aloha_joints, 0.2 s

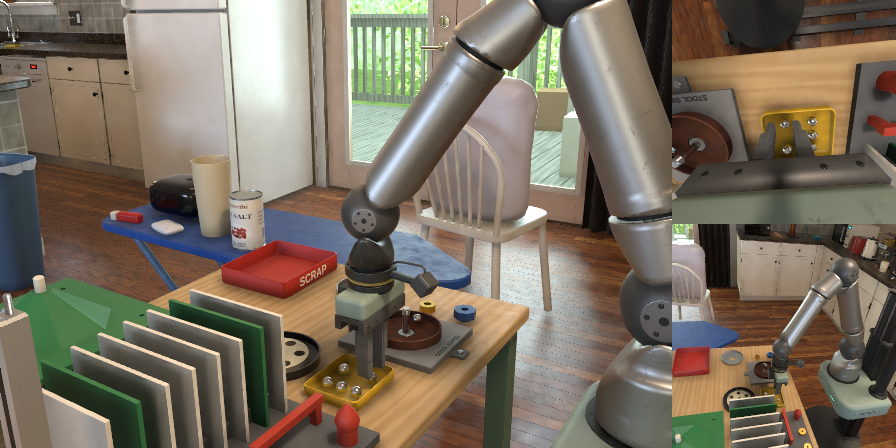R joints 1 17 14 131 -7 33 18, 402 74 35, 0 0 -100, 0 100 0, 24. Torso joints 365. Base. Camera -58 817 533, 54 -78 -32, -83 -56 -2
[0.010, 0.288, 0.236, 2.286, -0.123, 0.577, 0.316, 0.22, 0.365, 0.000, 0.000, 0.000]

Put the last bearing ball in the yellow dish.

[0.036, 0.208, 0.219, 2.261, -0.072, 0.678, 0.354, 0.22, 0.365, 0.000, 0.000, 0.000]
